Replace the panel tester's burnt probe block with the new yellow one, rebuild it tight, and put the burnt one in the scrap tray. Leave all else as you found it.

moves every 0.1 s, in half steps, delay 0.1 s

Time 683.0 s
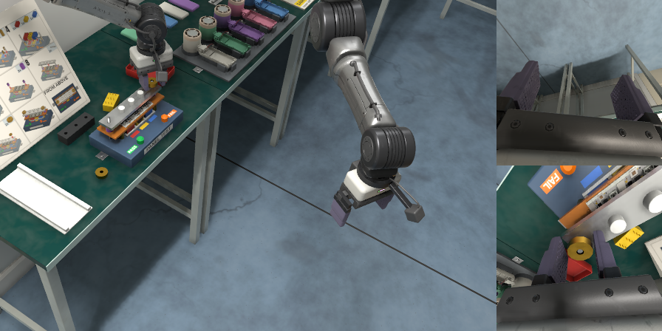C548 R463734517500600500410500456036e395644501 L579708408500600500413500451094e564656488

R500498500500618500500
R500500500500618500500e526462584
R500500500500618500500
R500500500498616500500e547458584
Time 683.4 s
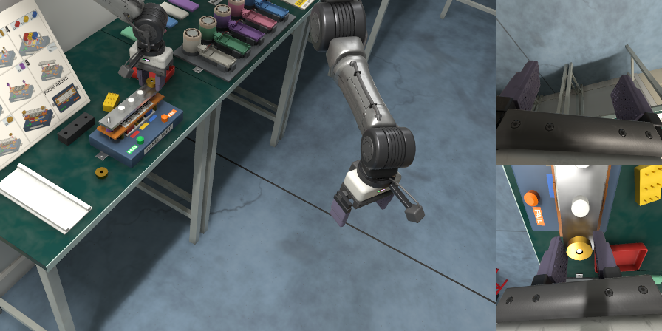C548 R463734518500600500409500542036e399636520 L579708408500600500413500451094e564656488

R500498500498616500500
R500500500500616500500e567460576
R500500500500616500500
R502500500500616500500e586462565
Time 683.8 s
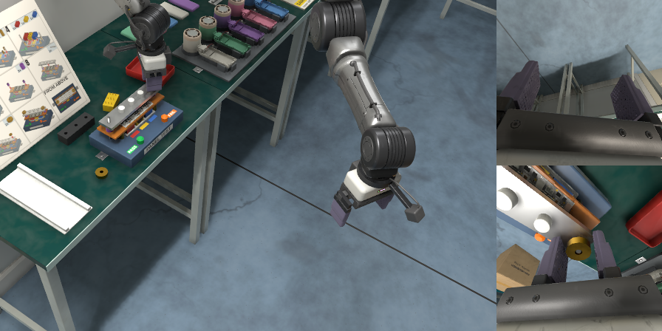C548 R462734518500600500475500597036e411627537 L579708408500600500413500451094e564656488

R502500502500608500480e576470549
R500500500500568500500e542484524
hold
hold
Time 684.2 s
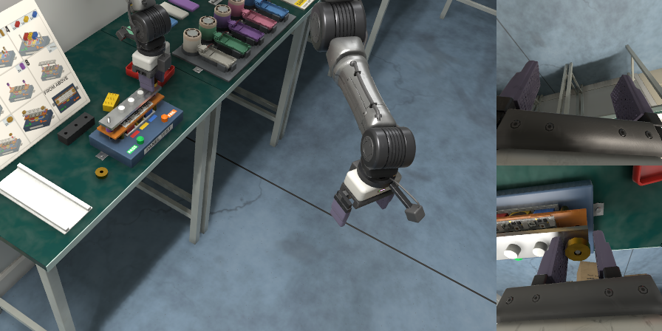C548 R463734518500600500543499590036e426621547 L579708408500600500413500451094e564656488

R502500502500500500500
hold
hold
hold
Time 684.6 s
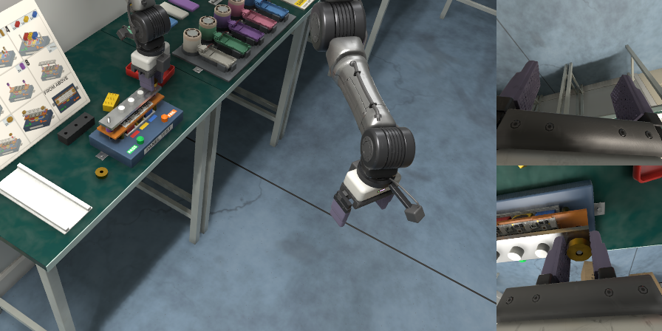C548 R462734517500600500547500588028e426620547 L579708408500600500413500451094e564656488

R502500502500450500500e458516476
R502500502500402500500
R502500502500382500500e412538435
R502500502500382500500
